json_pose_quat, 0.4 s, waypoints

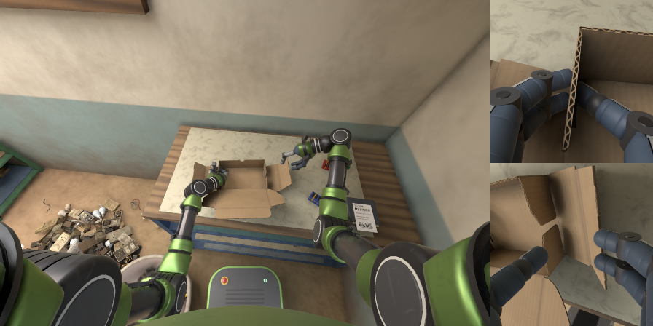R 576 -199 1006, 3 43 -90, -7 -90 -43, 39, tips 0 -29 145, 12 27 147, -12 27 146. L 609 130 896, 79 3 -61, 3 -100 -1, 0, tips 0 7 144, 12 -6 146, -12 -7 147. Base. Head 0 56. Camera 103 0 1718, 56 0 -83, 0 -100 0
{"right": {"position": [0.576, -0.199, 1.006], "rotation": [0.220, -0.975, 0.035, -0.005], "gripper": 0.039, "thumb": [0.000, -0.029, 0.145], "index": [0.012, 0.027, 0.147], "middle": [-0.012, 0.027, 0.146]}, "left": {"position": [0.609, 0.130, 0.896], "rotation": [0.009, -0.897, -0.011, -0.442], "gripper": 0.000, "thumb": [0.000, 0.007, 0.144], "index": [0.012, -0.006, 0.146], "middle": [-0.012, -0.007, 0.147]}, "base": [0.000, 0.000, 0.000], "head": [0.000, 0.979]}

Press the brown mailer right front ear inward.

{"right": {"position": [0.570, -0.263, 0.937], "rotation": [0.432, -0.900, 0.051, -0.025], "index": [0.012, 0.027, 0.146], "middle": [-0.012, 0.028, 0.147]}, "left": {"position": [0.605, 0.129, 0.886], "rotation": [0.008, -0.898, -0.009, -0.439], "thumb": [0.000, -0.016, 0.130], "index": [0.012, 0.016, 0.135], "middle": [-0.012, 0.015, 0.135]}, "head": [0.002, 0.978]}
